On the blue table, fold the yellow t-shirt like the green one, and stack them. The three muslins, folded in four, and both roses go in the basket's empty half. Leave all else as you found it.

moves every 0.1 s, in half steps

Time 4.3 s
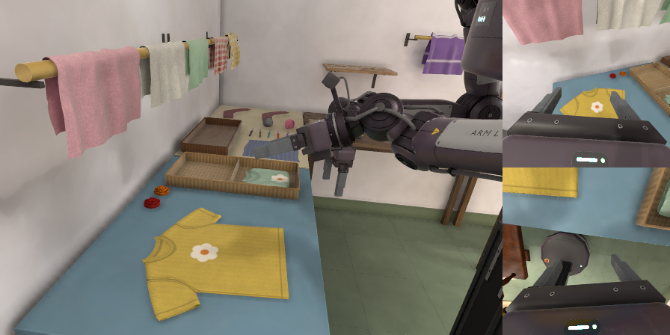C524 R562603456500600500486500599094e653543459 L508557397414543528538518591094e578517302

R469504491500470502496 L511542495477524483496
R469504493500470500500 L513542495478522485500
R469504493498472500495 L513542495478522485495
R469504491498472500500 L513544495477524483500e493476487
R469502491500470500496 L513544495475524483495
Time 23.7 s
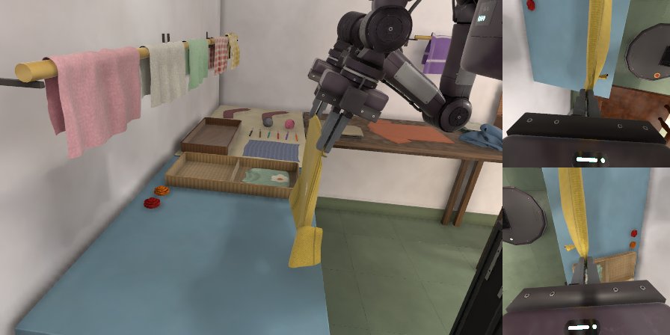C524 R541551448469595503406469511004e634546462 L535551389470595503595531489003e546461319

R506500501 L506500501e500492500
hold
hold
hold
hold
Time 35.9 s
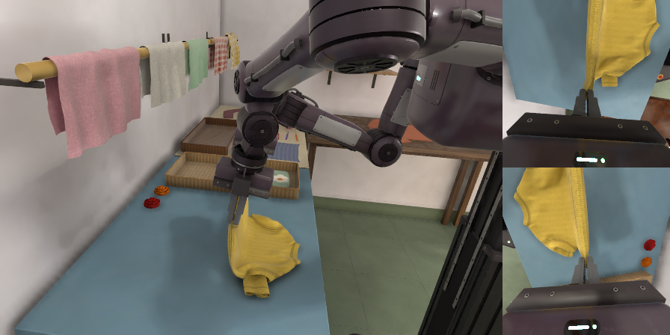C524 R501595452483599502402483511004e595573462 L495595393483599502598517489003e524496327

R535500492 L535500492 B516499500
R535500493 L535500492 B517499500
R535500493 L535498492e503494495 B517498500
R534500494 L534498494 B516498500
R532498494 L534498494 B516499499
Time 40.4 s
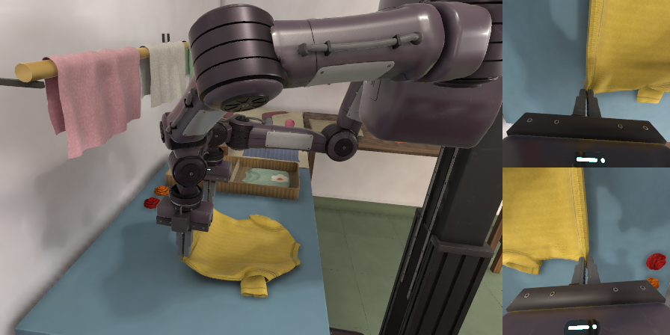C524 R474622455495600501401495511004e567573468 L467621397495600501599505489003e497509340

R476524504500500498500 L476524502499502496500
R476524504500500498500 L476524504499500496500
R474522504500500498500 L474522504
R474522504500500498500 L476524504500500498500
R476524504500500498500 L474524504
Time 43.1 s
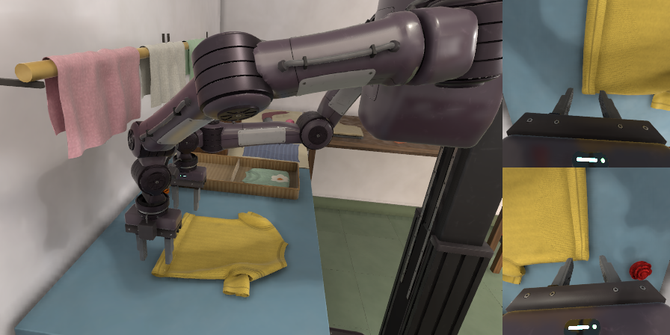C524 R458627457498600500401498511049e548565469 L451627399498600500599502488049e495516354

R506476501500500510500 L506474499500500508500e499478486
R506476501502500510500 L506474499500500510500
R506478501502500508500 L506478499502500508500
R504484501499500506500 L504482501501500506500
R502488500499500504500 L502486501499500506500
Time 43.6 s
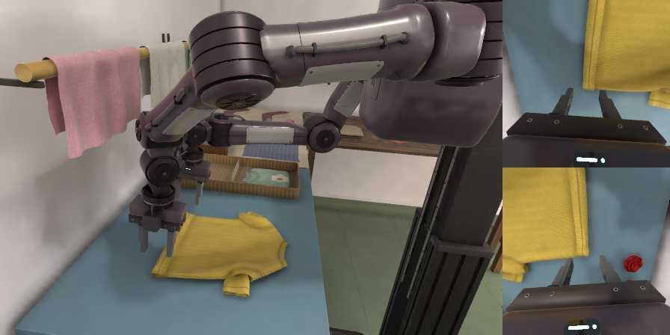C524 R459622457490600501401490511049e554568470 L452621399491600501599509488049e495510348

R502490500 L502490501
R504494501500500502500
hold
L504498499
hold
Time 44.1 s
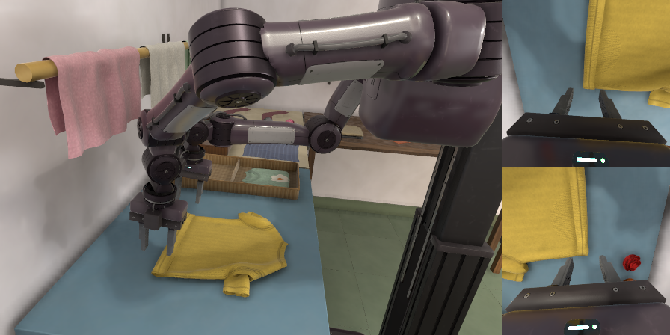C524 R459621457489599501401489511049e555568470 L452621399490599501599510488049e495510347

R502500500 L502500500
R502502500 L502502500500500502500
R504506499500500502503 L504506501500500502503
R504512499501502504500 L505512503501500504500
R505516497501502504500 L505516505501500504504
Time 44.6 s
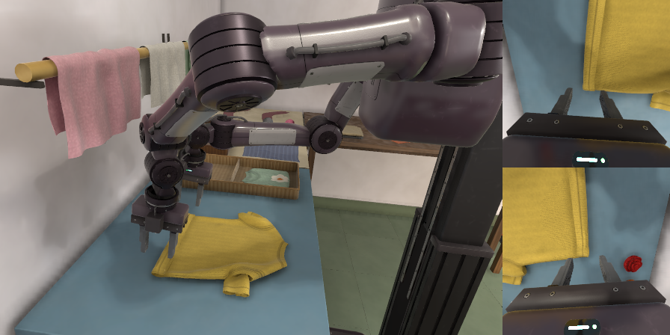C524 R459623457488599502401488512049e555569470 L452623399488599502599512488053e496511347

R505518497501500504500 L505518503501500504500
R505518497499500504505 L505518503501500504500
R506516499499500504500 L505516505501502506500
R506516499501500506500 L505516505
R504518499 L505518503499500504503
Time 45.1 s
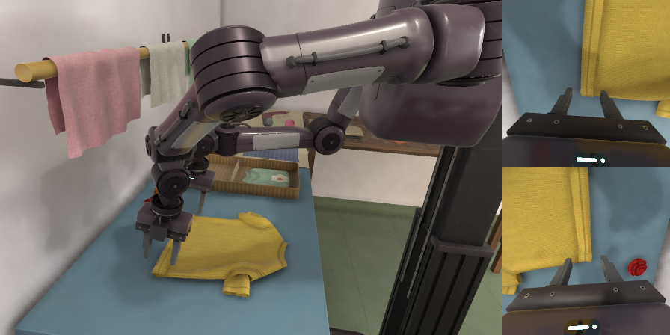C524 R460628456484599502402484512054e558570472 L453628400484599502598516488056e496514347

R502518500500500502500 L503518503
R500516500 L500516502500500502500
R500516500 L500516500
R498516500 L500518500
R498516500 L498516500
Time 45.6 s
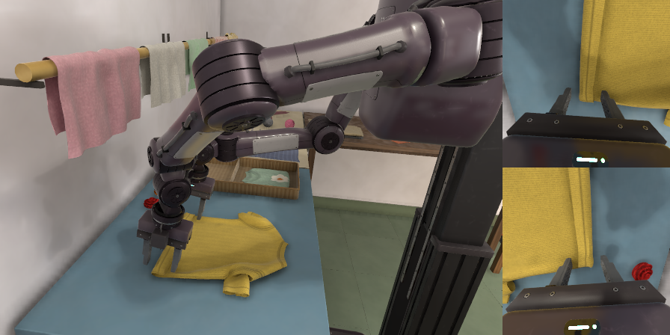C524 R459634456483599502402483512054e557569473 L452634400483598502598517488056e496518349

R492510502 L492508502
R486502501 L486500503
R482496502 L483498504
R482496502 L482498502
R484498504 L482498502
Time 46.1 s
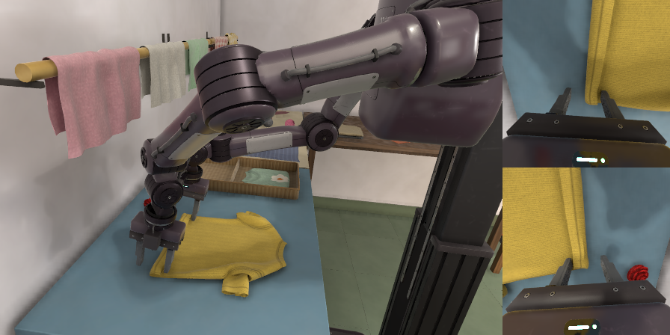C524 R454634456483599502402483512054e553567472 L448635401483598502598517488056e496519353

R484498504 L482496502
R483498504500500502500 L484496502
R483496504 L484496502
R484496502499500502500 L483496504500500502500
R482494502 L483494504
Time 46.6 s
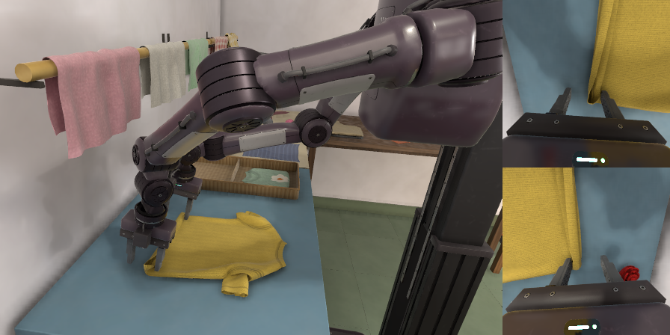C524 R449634457482598502402482512054e548565472 L442634402482598503598518488056e496520356

R483494504500500502500 L484494502501500504500
R482492502501500504500 L484494502
R484494502501500504500 L482494502499500502500
R482494502501500504500 L483494504499500504500
R486490503501500504500 L486490501
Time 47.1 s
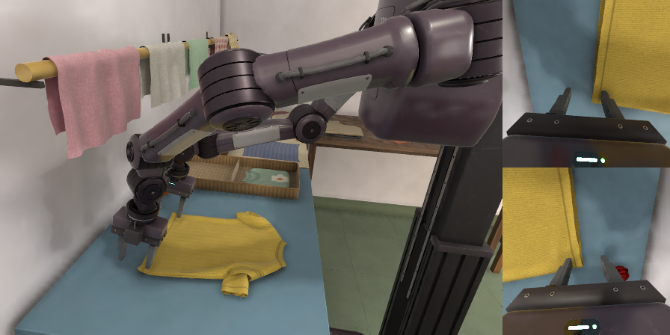C524 R444633458480598503403479512054e543562472 L437633402479598502597521488056e496521359

R490486502501500504500 L492486500501500504500
R494482501499500504500 L494482501501500506500
R498484500499500504500 L496484501e499492502
R500488502501500504500 L498488500500500502500e498492509
R499492502 L500492500500500502500
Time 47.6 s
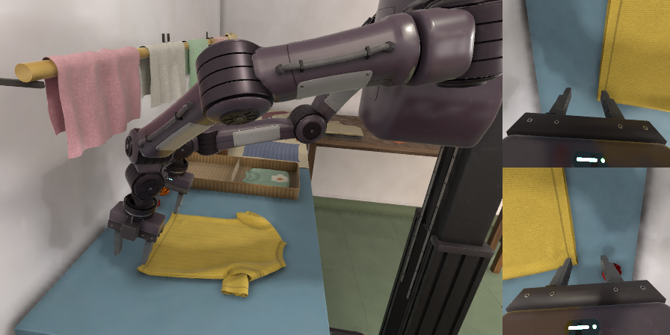C524 R442630458476597503404476512054e544562472 L435630403477597503596524488056e496518358

R500496502
L502496500
hold
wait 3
R513494501500502500500 L509496504503494497497
R525490500500504498497 L514492509507488494500
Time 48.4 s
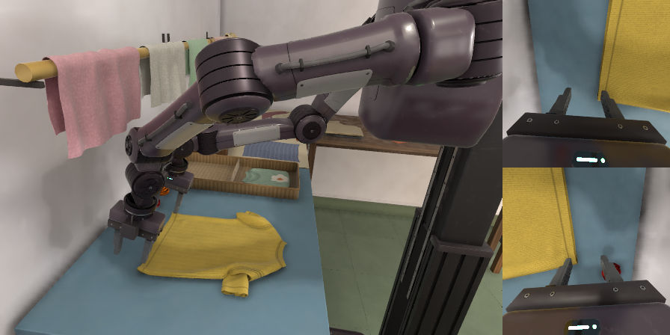C524 R442629458476597503404476512054e544563472 L435629403477597504597523490056e496518358

R537486501499506496500 L522486513510480491500
R546482503497508497500 L527484518514474488500
R550482502497508497500 L529484520513472487500
R550482502499508496500 L528484520513472487494
R548482501499508496495 L528484522515472486500
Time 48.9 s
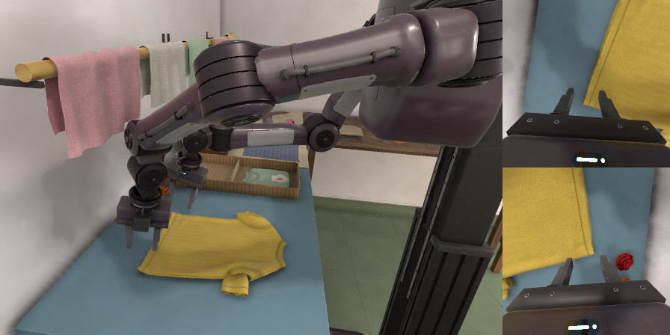C524 R454625458479598503404479519051e555569473 L441625408486598511598513516047e496518354

R548484501499508494493 L528484520515472486500
R551486500499508494500 L526486523513472487500
R553490499499508494500 L525488525510472489496
R557496498499508494500 L525494529504470493500
R559502496499508496497 L524500533501466496500
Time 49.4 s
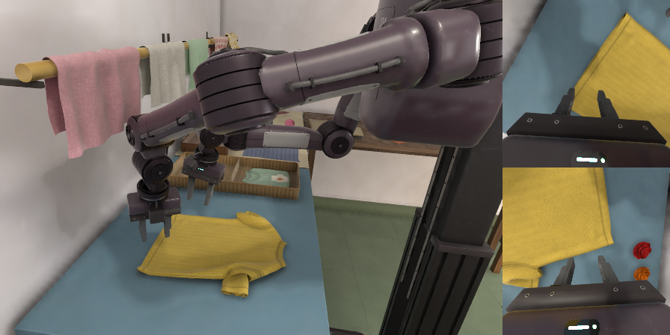C524 R468622458484599503405484527044e566573473 L448623414492598518590500543043e497520351

R560506494499508494500 L523502538497466497500
R560506494497508495500 L521502536497466497497
R562504493499508494500 L523502536498466499500e500510535
R562504493499508494497 L523502534498466499500
R562504493499510494500 L523500536497466497500
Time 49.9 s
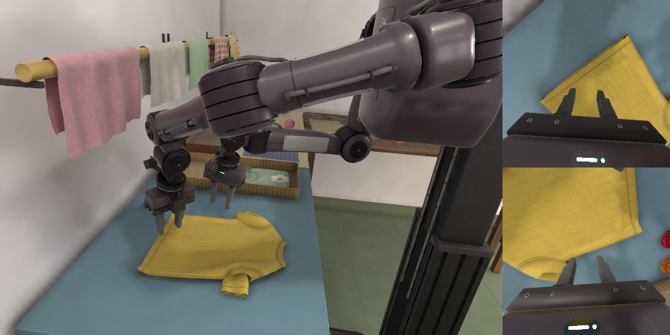C524 R485623456489599502407489534038e579576473 L453624424489599513571499570040e497524359

R560506494499510494500 L523502536497466497497
R560506492499508494500 L523504534497466497500
R562504493499508494497 L523502534497466497500
R562504493499508494500 L523502534498468499500
R560506492499508494500 L523502534498468499496
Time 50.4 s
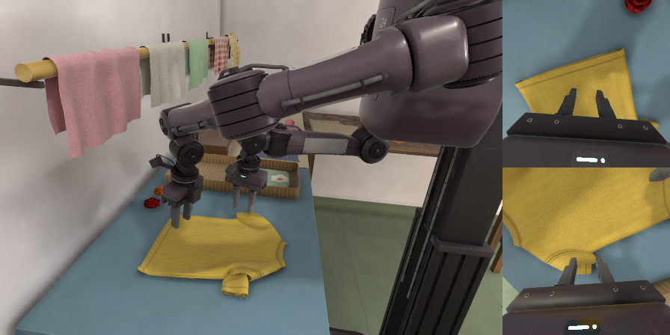C524 R501625455495600502410494542035e593576474 L459625434489599507545499589037e499528369

R560506492499508494500 L524502533497466497500
R560504494499508494497 L524502533499466496500
R554504493499508496500e536492512 L519502528500470498500
R546504493499506496500e530494511 L516500523498476499500
R534502496499504496500e519496504 L512500518498482499500
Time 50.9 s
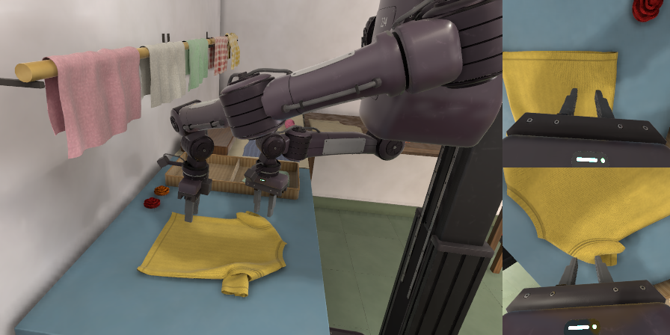C524 R516626453499600500413499549032e604574477 L464626443491600502517500599033e503530380

R522500497500504498500 L509500512500488498500
hold
R503500497 L504498499
hold
hold
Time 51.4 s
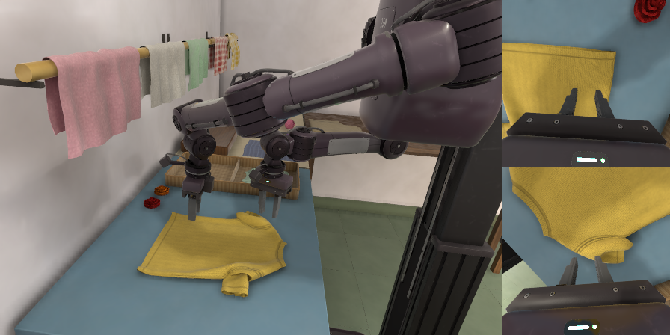C524 R519627452500600500414500550032e606573477 L465626445492600501511500599033e504531383

hold
hold
L501498496
hold
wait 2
B503498500
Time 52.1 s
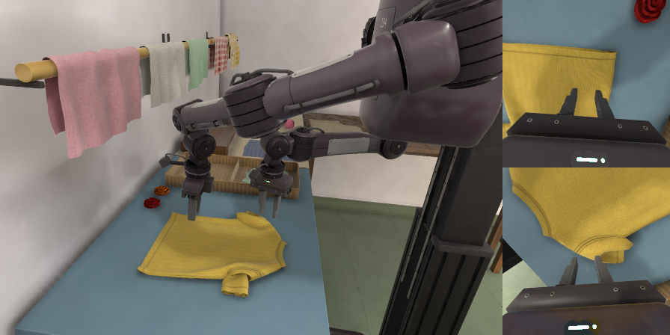C524 R519627453500600500414500550032e606573477 L465626444492600501512500599033e504531382

B513491500
B525484500
B532479500
B531479500
B523484501
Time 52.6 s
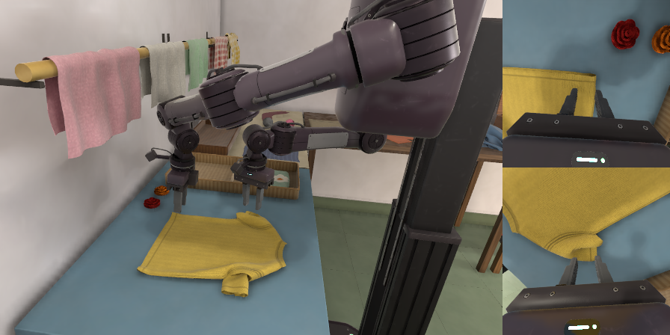C524 R505627465500600500414500550032e595573487 L452627457492600501512500599033e493531393

hold
hold
hold
hold
hold
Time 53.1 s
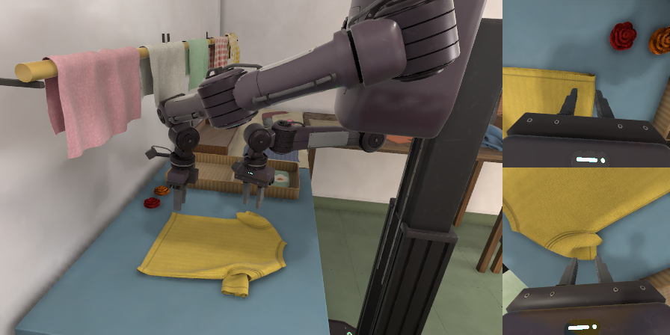C524 R507626464500600501414499550032e593573490 L453625455491600501511500599033e491531394

hold
hold
hold
hold
hold
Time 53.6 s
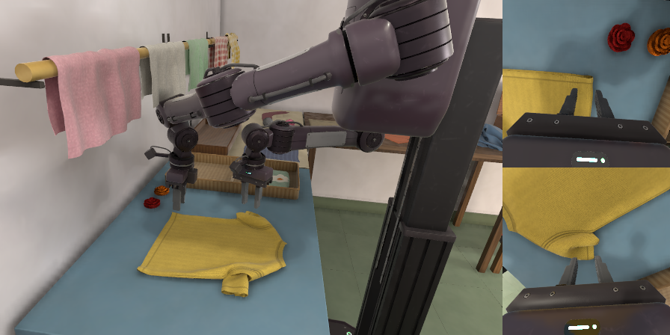C524 R506627465500600500414500550032e593573490 L452626456492600501511500599033e491531395

hold
hold
hold
hold
hold
hold
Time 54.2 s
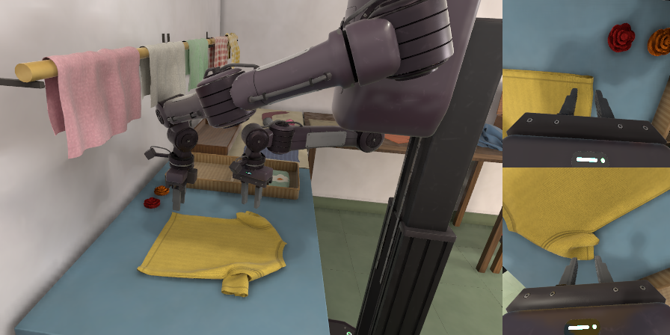C524 R506627465500600500414500550032e593573490 L452626456492600501511500599033e491531395

hold
hold
R502504500 L503504497
R502508500500502500500 L503508497500500502500
R504514499 L503514497501500504500
R503518497500502500500 L503518497501500504500
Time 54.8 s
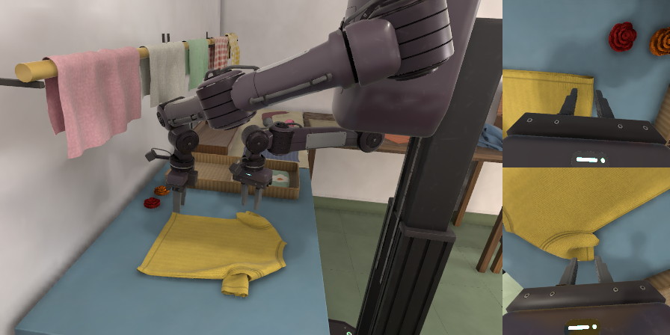C524 R506629465500600500414500551032e593573489 L452628456490600501511500599033e491532394

R504518499500504500500 L505520497501500504500
R504518499 L505520497501500506500
R504520499500502500500 L503520495
R504518499500502500500 L503518495501500504500
R501516498 L504516499
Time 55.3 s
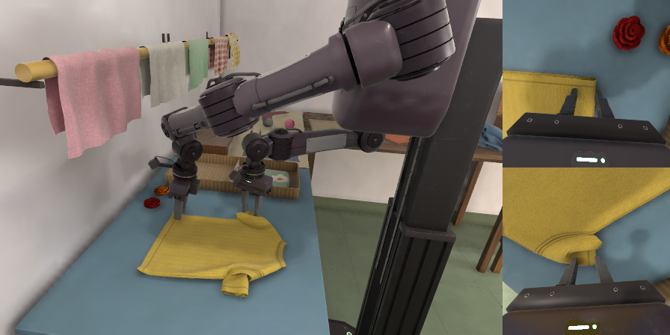C524 R506634465500600500415500553032e594573489 L453634456487599502511500599033e492535393

R501516498 L501514498
R502510500 L502510500
R502506500 L501506498500500500497
L502502500500500500509
R502504500
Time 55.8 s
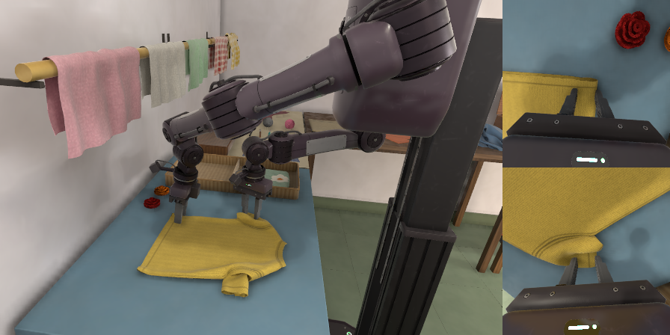C524 R506636465500600500415500553032e593573489 L453636456486599502512500599033e493536394

hold
hold
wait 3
R502504500500500500494 L501502498500500500495
hold
hold
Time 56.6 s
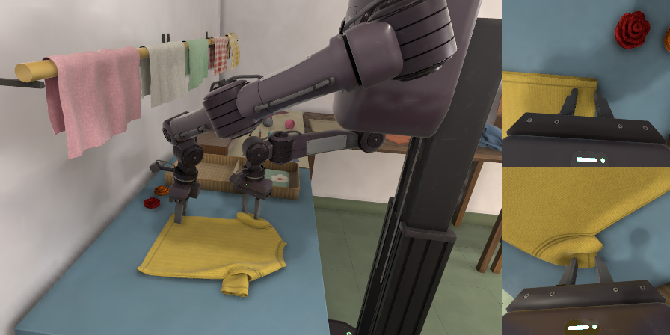C524 R506636465500600500415500553032e593573489 L453636456486599501511500599032e493536395

hold
hold
hold
R502504500502500500497 L503502497500500500496
hold
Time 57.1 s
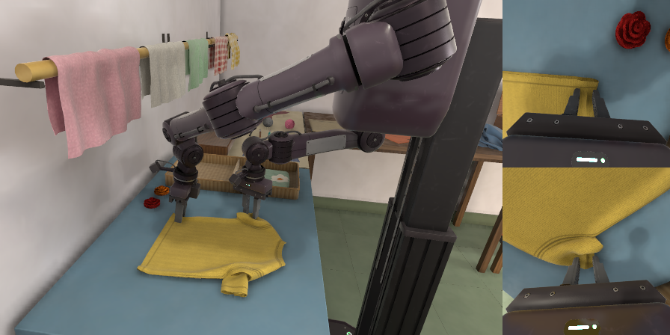C524 R506636465499600500415499553024e593573489 L453636456486599501511500599023e493536395

R504504499500500498495 L503502495500500500496
L502502493
R504504499500500500496 L502502493502500500496
L502502491
R504504499500500500496 L502502491500500500496
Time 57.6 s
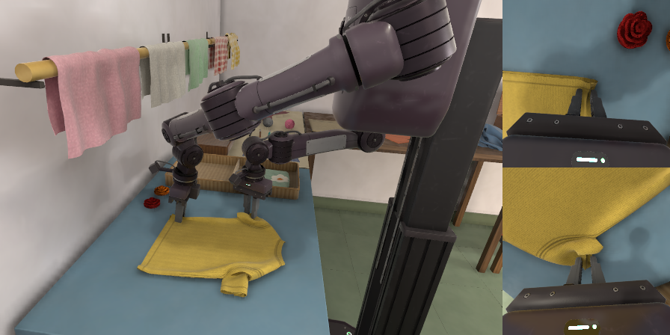C524 R506636465499600500416500554012e593573489 L453636455486599502512500599012e493536393

hold
R504504499501500498496 L501502494500500500496
L500502492
R502504500500500500495 L502502491500498500495
L502502491
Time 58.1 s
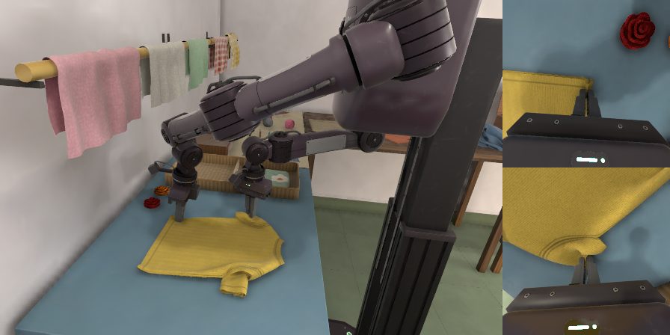C524 R506636465500600500416500554003e593573489 L453636454486599502511500599004e492536392

L502502491
L502502491
hold
hold
L501502496
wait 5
R504502501500504500500
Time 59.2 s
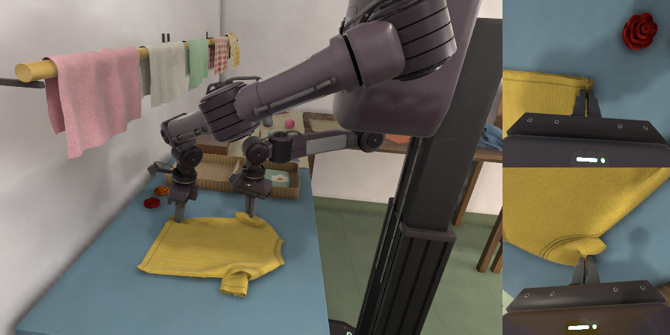C524 R506636465499600500416500554003e593573489 L453636453486599502511500599004e492536391

R507500502500510500500 L501500496
R509496504501516498500
R511492503501520498500 L501498498500500502500
R509490504500522500500 L503498497
R509490504500524500500 L503498497
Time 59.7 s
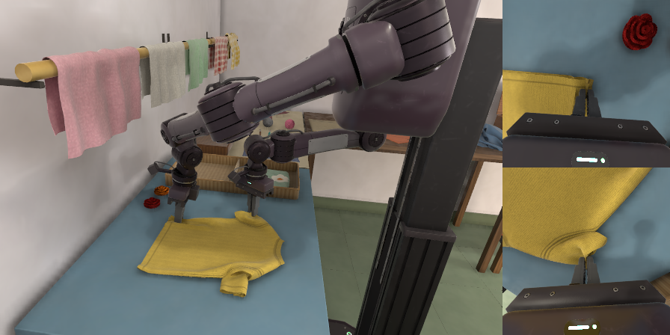C524 R508635466500600500425500566003e595573490 L452636453486599502511500599004e492536390

R509490504500524500500 L503498497500498500500
R509490504500524500500 L501496498
R511490503500524500500
R511490503500522500500 L502496500500500502500
R509490504500522500500
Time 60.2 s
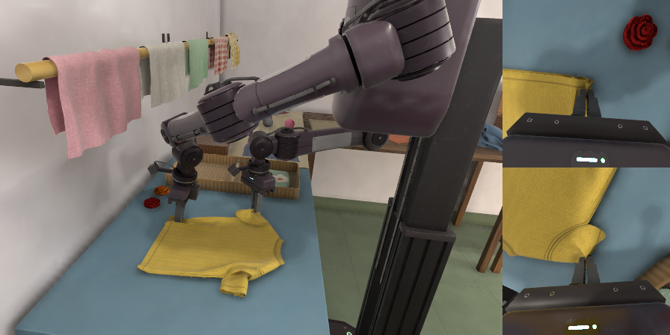C524 R510633467500600500441500581003e597572491 L453636453485599502510500600004e492536390

R509490502500524502500e506498501 L501496498500498502500
R507482496503522503500e503498512 L501494498504498501500
R504472491503518505500e496498526 L501490498511500502500
R501466487504516507500e490498535 L501486496515500501500
R503464485506516507500 L501486494516500500500
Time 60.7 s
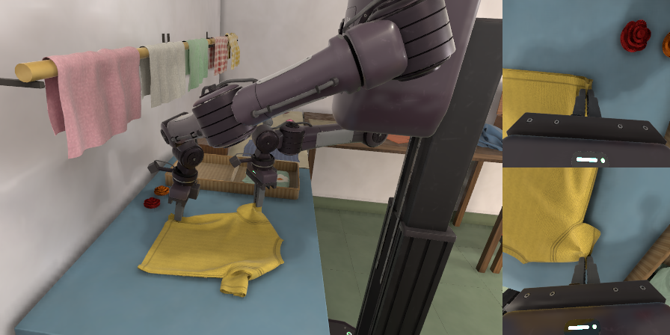C524 R511627466496600502458497591003e598571497 L453634452484598508509494599004e490536383

R502466481506514507500 L501486496515500503500
R500470475503514505500 L501486496515500503500
R499474471503514505500 L503488495515500501500e497496462
R499476469505512505500e462502522 L502490493515500501500
R498476467505512505500e461504516 L501490494515500501500
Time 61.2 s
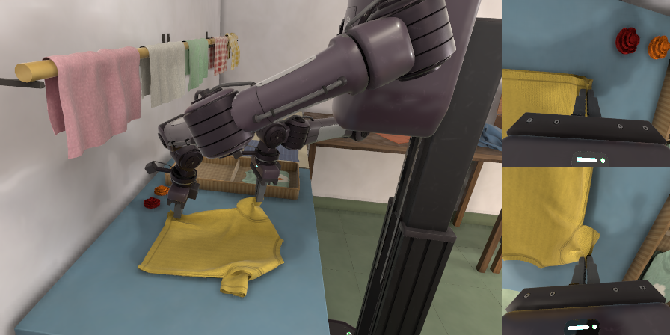C524 R511619460491599508470490595003e589570508 L452630451482596521509480598003e490536371

R498478466503512505500 L502490491513500501500
R500482465503512505500 L500492492513500501500
R499488463505512505500 L501494494513498501500
R497492464505512505500 L501494494513498501500
R497492462505510505500 L502494493513500501500
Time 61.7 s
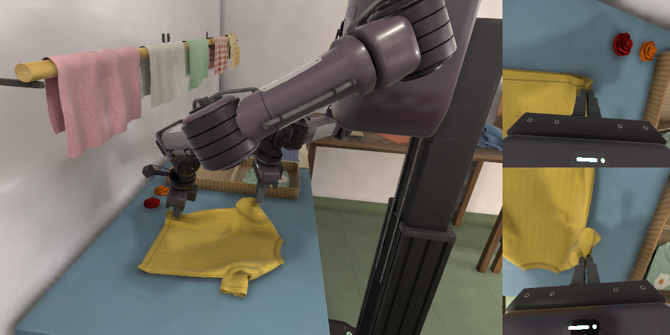C524 R510615450487598514482484597003e575571510 L452629449482593532508469595003e491537361

R499492461503510505500 L502494491513500501500
R499492461503510503500 L500494492513500501500
R499498461505510503500 L501496494511500502500
R499504463505512503500 L501498494511498502500
R497506464505512505500 L501500494513498501500
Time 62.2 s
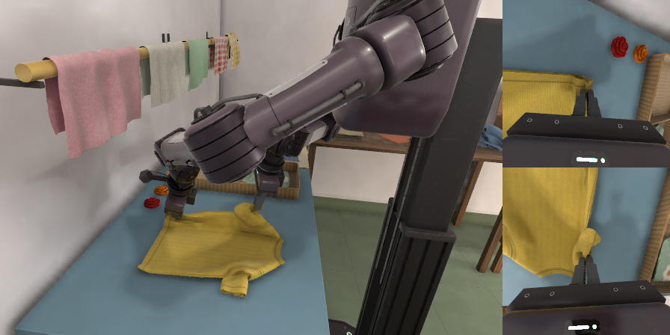C524 R509614439485597520493479597003e563572505 L452628447480589542508459591003e493538354

R499506463505510505500 L502500491513500501500
R499506461505510503500 L502498493513500501500
R499506463505510503500 L502500493513498501500
R498512467505512505500 L503502495513498501500
R499518469505512503500 L501502496513500501500
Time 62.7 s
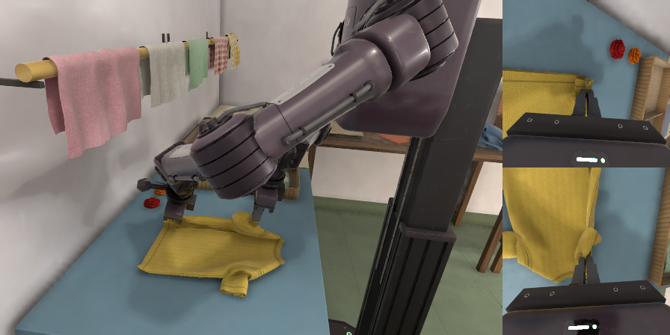C524 R508617429484595527504473596003e554572497 L452628445479583552508449585003e497540347

R499520469505512503500 L501502498513500501500
R499522471505512505500 L501504494513498501500
R500522473507512504500 L501504496513498501500e509504487
R500524475507512502500 L501504498515498501500
R500528482507512502500 L501506498515498501500
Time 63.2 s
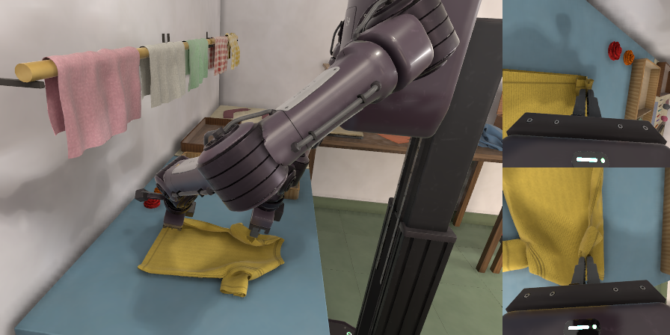C524 R507623421485593535515467593003e549571486 L452629444478576561507438578003e500541343

R501532485507512502500 L503506497515498501500
R502530489505512503500 L501506498513498501500
R502524491505510503500 L500504498511500502500
R501516496504506501500 L502502501508500500500
R501510498502504501500 L502500501506498501500
